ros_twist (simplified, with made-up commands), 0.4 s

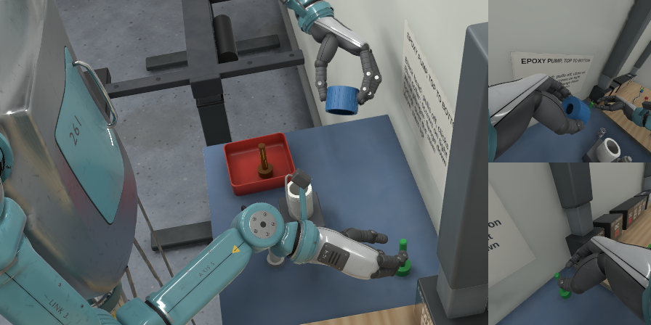R 529 -121 92, 72 41 -56, 50 -87 0, 14, tips 15 26 124, 15 67 125, 7 44 74. L 510 116 211, -28 -77 -57, -94 35 0, 45, tips 14 -16 124, 21 -76 126, 4 -77 125. Camera 337 -719 955, -1 70 -72, 98 -12 -13

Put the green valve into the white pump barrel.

right_twist: {linear: {x: 0.011, y: 0.006, z: -0.011}, angular: {x: 0.00, y: 0.00, z: 0.00}}
right_gripper: {position: 0.014}
right_thumb: {thumb_x: 0.000, thumb_y: 0.000, thumb_z: 0.000}
right_index: {index_x: 0.000, index_y: 0.000, index_z: 0.000}
right_middle: {middle_x: 0.000, middle_y: 0.000, middle_z: 0.000}
left_twist: {linear: {x: 0.000, y: 0.000, z: 0.000}, angular: {x: 0.00, y: 0.00, z: 0.00}}
left_gripper: {position: 0.030}
left_thumb: {thumb_x: 0.000, thumb_y: 0.000, thumb_z: 0.000}
left_index: {index_x: 0.000, index_y: 0.000, index_z: 0.000}
left_middle: {middle_x: 0.000, middle_y: 0.000, middle_z: 0.000}
